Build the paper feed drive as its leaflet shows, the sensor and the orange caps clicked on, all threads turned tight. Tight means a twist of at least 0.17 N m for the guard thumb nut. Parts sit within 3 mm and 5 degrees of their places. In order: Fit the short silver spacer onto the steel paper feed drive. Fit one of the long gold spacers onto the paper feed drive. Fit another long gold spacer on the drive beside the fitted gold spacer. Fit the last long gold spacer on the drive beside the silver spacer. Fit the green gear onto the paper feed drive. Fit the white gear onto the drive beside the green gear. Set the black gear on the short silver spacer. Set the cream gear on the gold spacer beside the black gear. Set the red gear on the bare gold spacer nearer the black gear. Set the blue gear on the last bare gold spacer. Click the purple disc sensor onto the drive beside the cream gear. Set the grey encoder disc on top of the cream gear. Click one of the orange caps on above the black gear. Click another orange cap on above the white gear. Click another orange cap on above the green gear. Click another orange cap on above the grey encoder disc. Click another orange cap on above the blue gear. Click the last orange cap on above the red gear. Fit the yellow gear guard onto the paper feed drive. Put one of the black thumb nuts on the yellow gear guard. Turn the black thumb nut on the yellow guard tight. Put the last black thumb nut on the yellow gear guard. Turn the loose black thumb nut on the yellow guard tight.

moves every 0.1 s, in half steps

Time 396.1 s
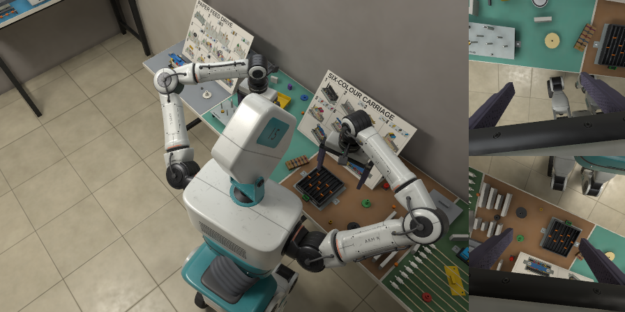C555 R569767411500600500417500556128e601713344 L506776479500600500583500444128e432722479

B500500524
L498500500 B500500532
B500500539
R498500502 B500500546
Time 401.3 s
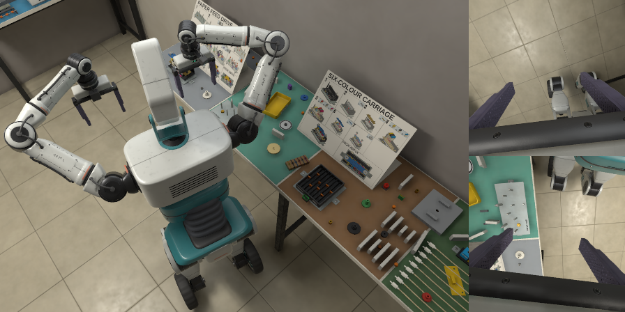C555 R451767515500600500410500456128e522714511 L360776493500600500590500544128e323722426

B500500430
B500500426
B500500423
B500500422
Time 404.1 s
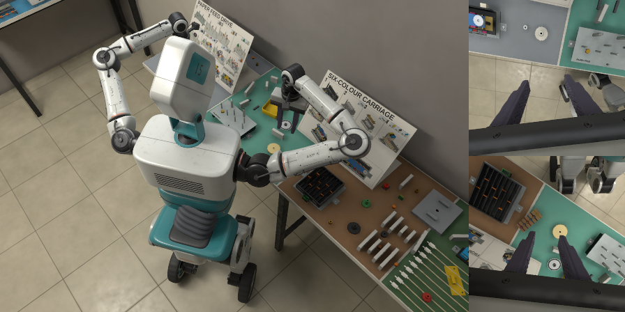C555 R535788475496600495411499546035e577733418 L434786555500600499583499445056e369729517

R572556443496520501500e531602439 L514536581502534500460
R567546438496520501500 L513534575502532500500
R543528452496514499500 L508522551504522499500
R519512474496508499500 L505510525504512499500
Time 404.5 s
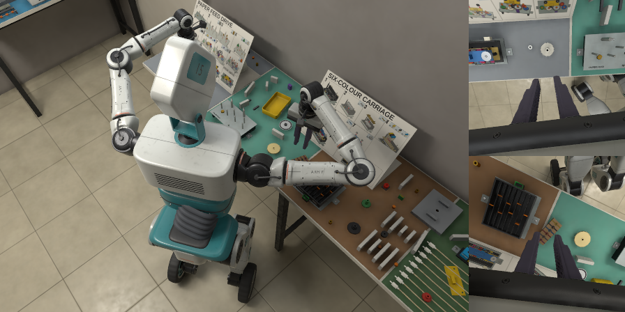C555 R547797464494600493418499557027e581753405 L437792568500600499571499429027e378735522

R509502486498504498500 L501506514502506500500
R507502486 L502506512502504500500
R507504486500502500500 L502506512502506500500
R507502486498504500500 L502506512500506500500
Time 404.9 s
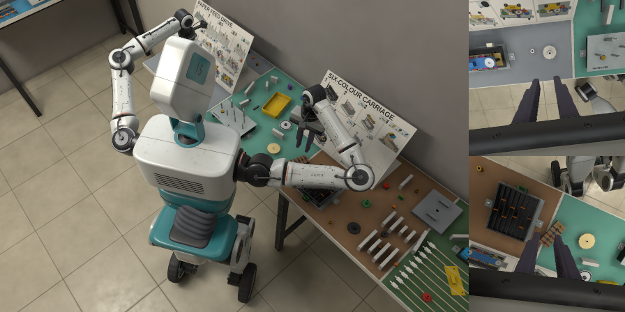C555 R548797461494600493419499559027e581757402 L437794571500600500567500426027e380736523

R508502488 L502506512500504500500
R508504490500502500500 L502506512500504502500
R508506488500504500500 L502506512502506500500
R509506486 L502506510502506500500
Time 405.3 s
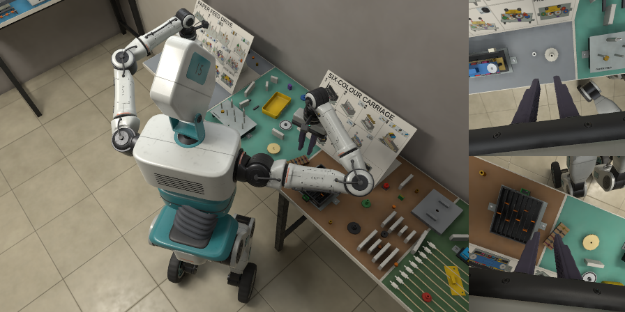C555 R550798458494600493421500561027e581760400 L438795574500600500564500424027e382737523

R507504486498502502500 L500506512500504500500
R507504486498504502500e498516488 L502506512500504500500
R511504484498504500500 L502508512500506500500
R520504455498510500500 L506524527500516500500
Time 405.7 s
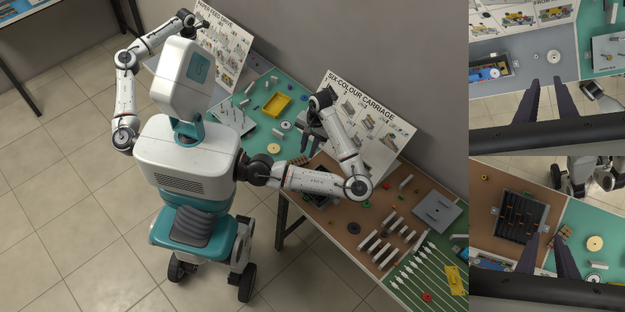C555 R552799455492599492422499563027e581764397 L438797577500600500561500420027e384738524

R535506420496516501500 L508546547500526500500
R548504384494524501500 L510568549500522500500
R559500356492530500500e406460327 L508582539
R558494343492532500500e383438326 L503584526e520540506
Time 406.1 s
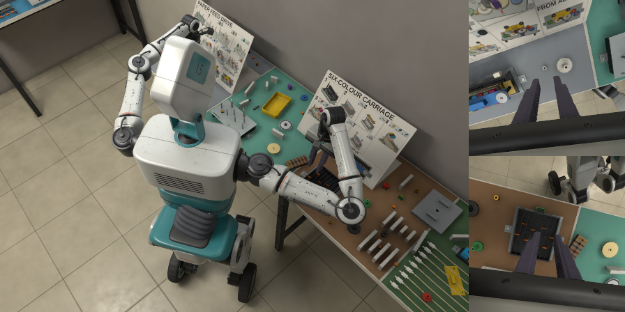C555 R559801437487599492431497573027e573765378 L440813586500600499550499414027e394748527

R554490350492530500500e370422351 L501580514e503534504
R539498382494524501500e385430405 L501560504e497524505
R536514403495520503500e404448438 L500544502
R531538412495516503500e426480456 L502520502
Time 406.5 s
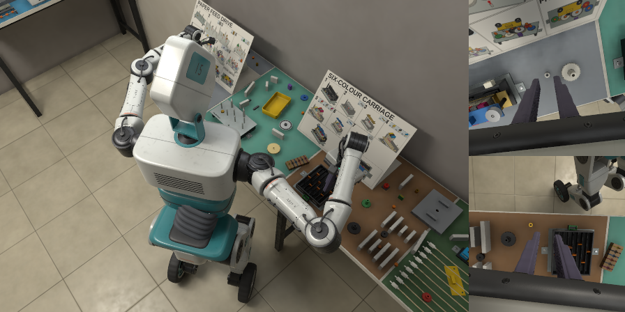C555 R568802410484598490446500584027e547750353 L440825587500600499550499414027e394753528

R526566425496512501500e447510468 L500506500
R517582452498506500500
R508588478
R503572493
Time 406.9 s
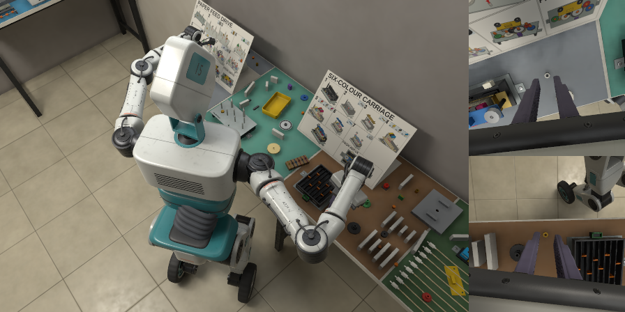C555 R571818401482598490449500586027e539753348 L440825587500600500551500414027e394754528

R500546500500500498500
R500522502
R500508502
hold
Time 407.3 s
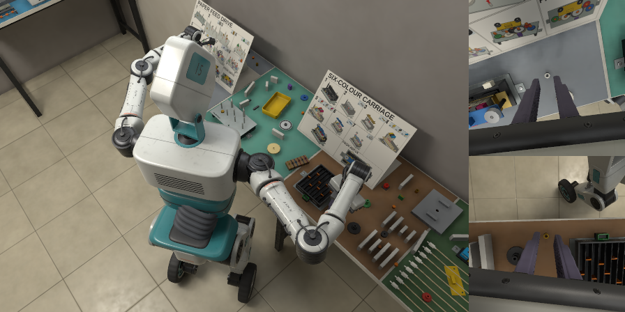C555 R571824401483598490449500586027e539754348 L440825587500600500551500414027e394754528

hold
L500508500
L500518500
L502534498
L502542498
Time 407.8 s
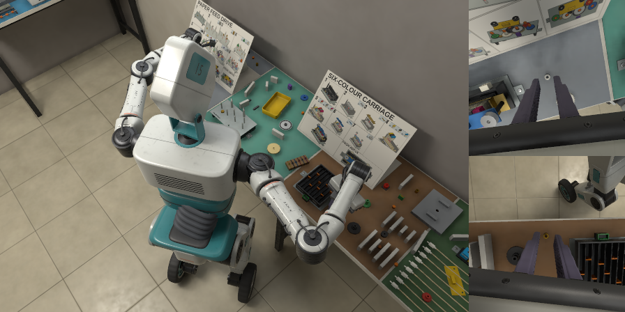C555 R571824401483598490449500586027e539754348 L440829587500600500551500414027e394756528

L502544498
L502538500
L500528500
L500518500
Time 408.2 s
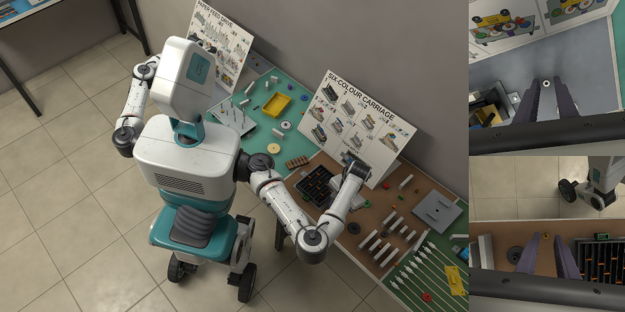C555 R571824401483598490449500586027e539754348 L440837587500600500551500414027e394760528

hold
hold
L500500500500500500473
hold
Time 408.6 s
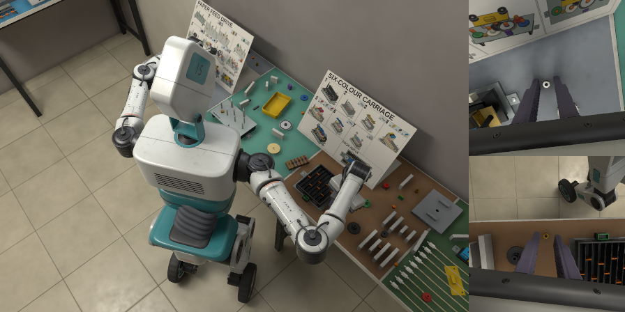C555 R571824401483598490449500586027e539754348 L440838587500600500551500414027e394761528

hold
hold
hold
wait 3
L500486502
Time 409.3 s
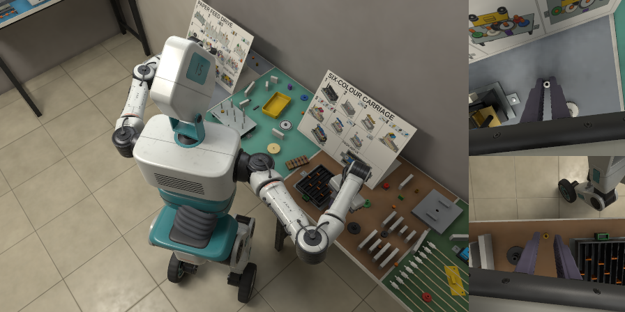C555 R571824401483598490449500586027e539754348 L440838587500600500551500414012e394761528

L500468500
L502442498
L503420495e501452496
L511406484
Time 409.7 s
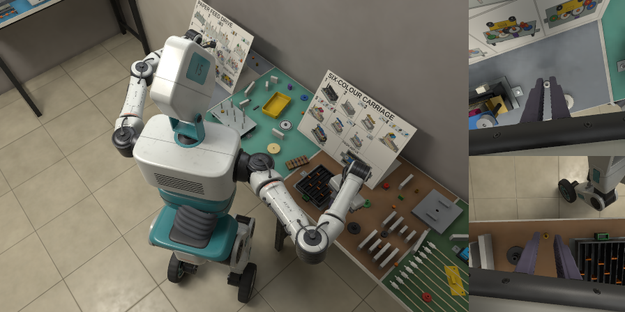C555 R571824402483598490449500586027e539754348 L440826586500600500551500414012e394754528

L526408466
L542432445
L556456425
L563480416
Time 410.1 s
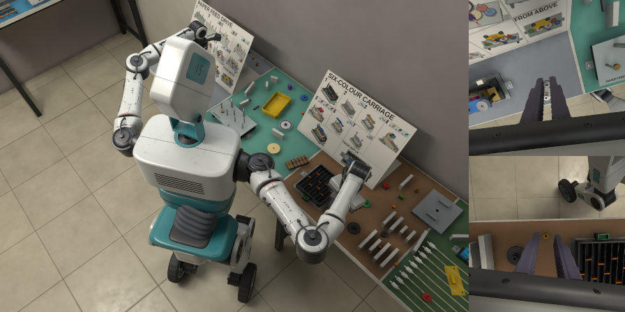C555 R571824401483598490449500586027e539754348 L449811575500600500551500414012e392745526

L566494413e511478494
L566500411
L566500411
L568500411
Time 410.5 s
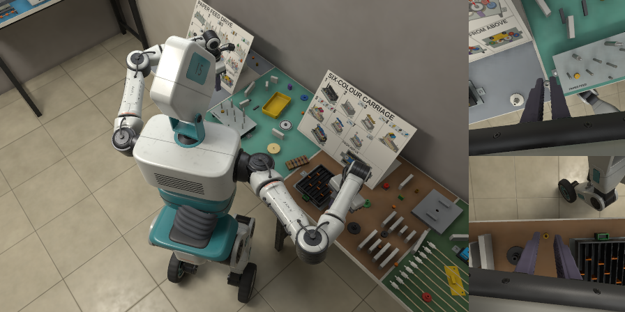C555 R571824401483598490449500586027e539754348 L464810555500600500551500414012e396741525

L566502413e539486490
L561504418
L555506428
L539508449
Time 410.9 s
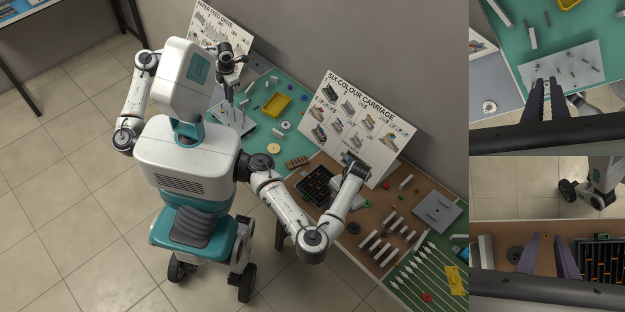C555 R571824401483598490449500586027e539754348 L478811538500600500551500414012e404739523

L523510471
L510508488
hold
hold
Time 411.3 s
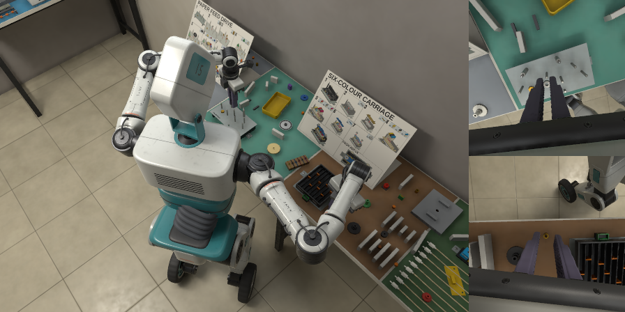C555 R571824401483598490449500586027e539754348 L481812534500600500551500414012e407739522

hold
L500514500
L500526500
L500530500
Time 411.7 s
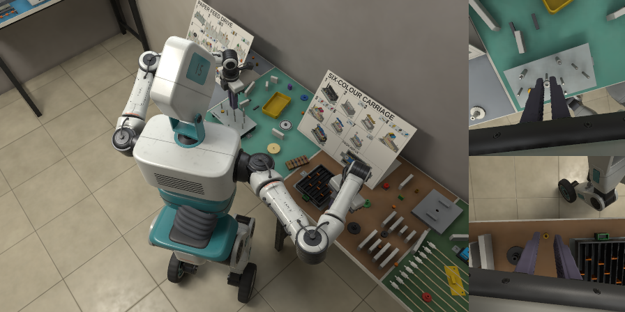C555 R571824401483598490449500586027e539754348 L481816534500600500551500414012e407741523

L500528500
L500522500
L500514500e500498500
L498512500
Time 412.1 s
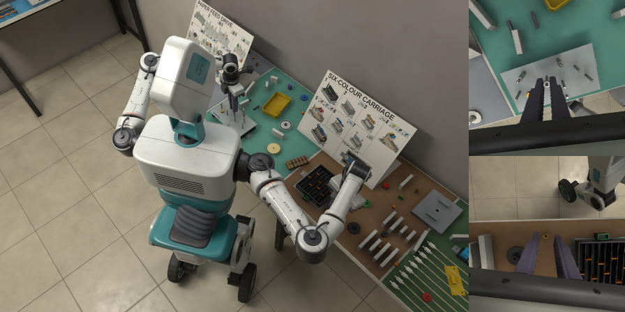C555 R571824401483598490449500586027e539754348 L481820534500600500551500414012e407743523

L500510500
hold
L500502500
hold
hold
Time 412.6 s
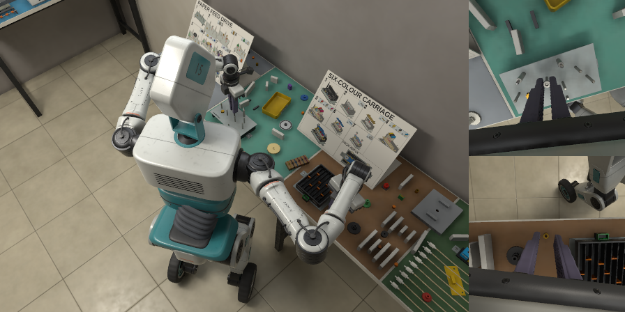C555 R571824401483598490449500586027e539754348 L481822534500600500551500414012e407743523

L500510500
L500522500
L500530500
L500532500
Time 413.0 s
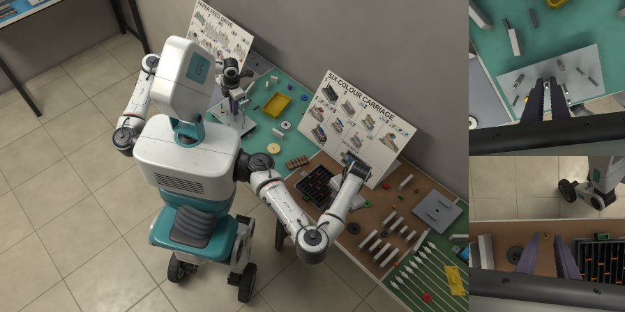C555 R571824402483598490449500586027e539754348 L481826534500600500551500414012e408745524

L500526500
L500516500500500500510
L500506500500500500507
L500502500
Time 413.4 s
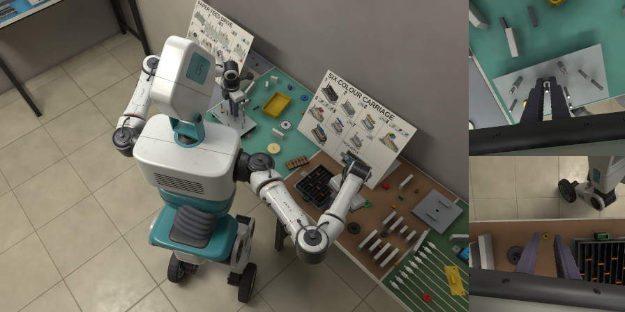C555 R571824401483598490449500586027e539754348 L481829534500600500551500414012e408747524

hold
hold
hold
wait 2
R500508498 L500486500
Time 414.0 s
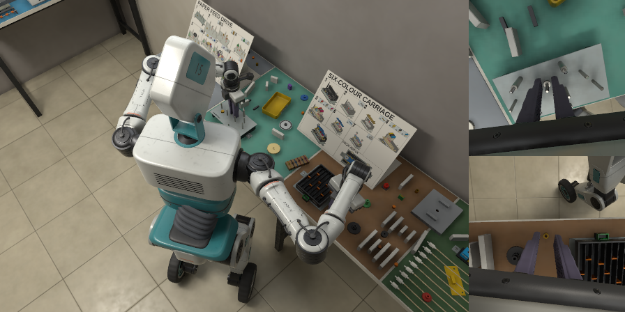C555 R571825401483598490449500586027e539754348 L481829534500600500551500414019e408747524

R500518498 L500470500
R500530498 L494442501
R500540498e502514500 L483422506e480456492
R502542498 L458418513
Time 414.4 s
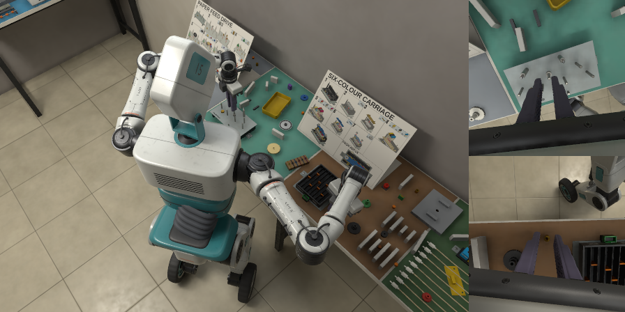C555 R571832401483598490449500586027e539755348 L478815535500600500550500414019e405741523

R502536498 L433428520
R500526500 L411454526500500500500
R500516500500500500473 L400480528e408490500
R500508500 L394494532e407494494
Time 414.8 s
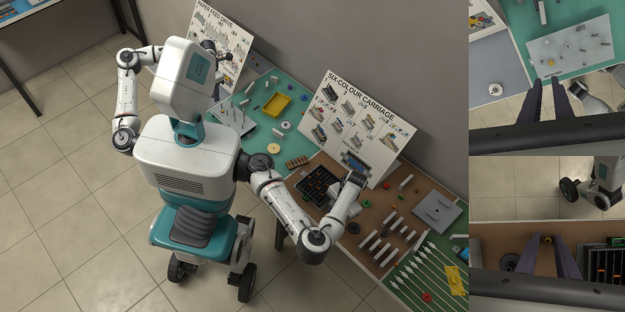C555 R571837401482598490449500586027e540756348 L458807540501600500550500414019e387736523

L396498531
L402502528
L411502526
L436502519
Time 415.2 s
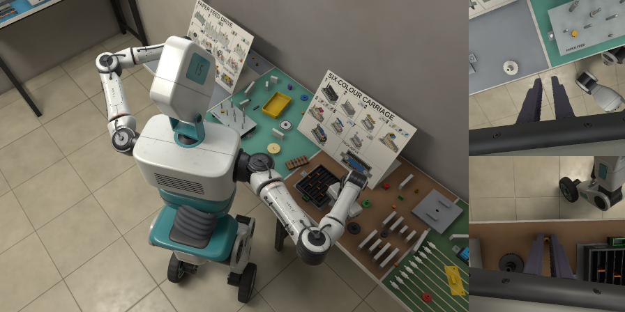C555 R571837401483598490449500586012e540756348 L439807546501600500550500414019e368738521

L462502512
L483502506
hold
L500500500
hold
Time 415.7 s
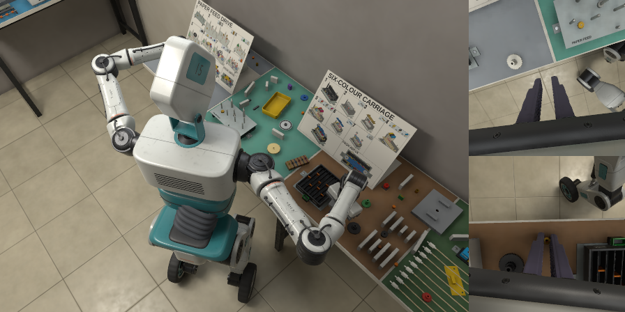C555 R571837401483598490449500586012e540756348 L434807547500600500550500414019e364739520

hold
R500488500
R500470500
R498444500
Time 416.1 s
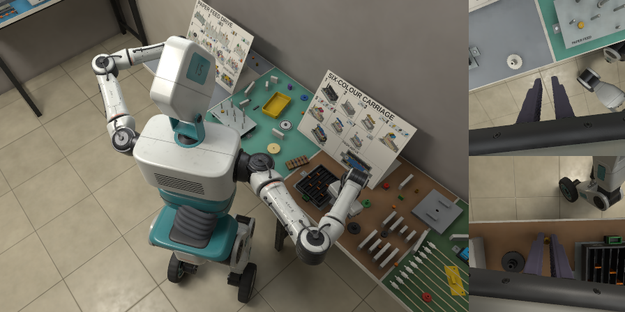C555 R572833401483598490449500586012e540756348 L434807547500600500550500414019e364739520

R497422505e493488497
R491410518e505488503
R483410536e518484511 L500500500
R471430561500496500500e540486525
